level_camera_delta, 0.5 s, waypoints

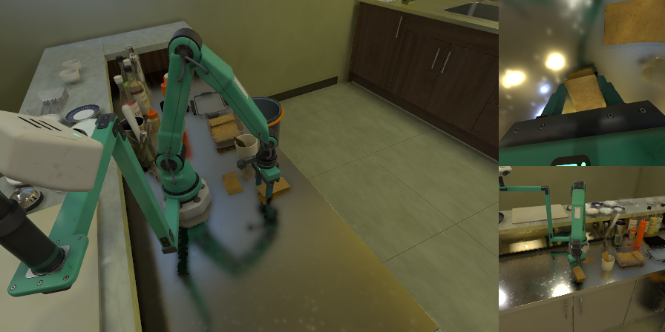R -9 718 672, -12 99 0, -47 -5 88, 59. Camera 1571, -6 67 74, 100 8 0

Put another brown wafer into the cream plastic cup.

R467361600471485568498
